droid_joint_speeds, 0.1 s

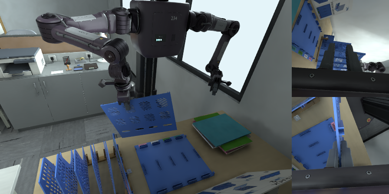R joints 75 78 -88 126 -80 4 69, 312 -268 306, -16 19 -97, -91 35 21, 3. L joints -6 86 -84 102 64 40 -29, 282 310 267, 69 -71 -14, 10 -10 99, 20. Torso joints 929. Base. Camera 879 -429 728, -78 34 -53, 38 92 4

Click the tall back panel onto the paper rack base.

[0.91, -1.04, -0.83, -0.59, -0.01, 0.27, 0.43, 1.00, -0.01, 0.07, -0.01, 0.08, 0.01, -0.01, -0.01, 0.81, -0.020, 0.000, 0.000, 0.00]
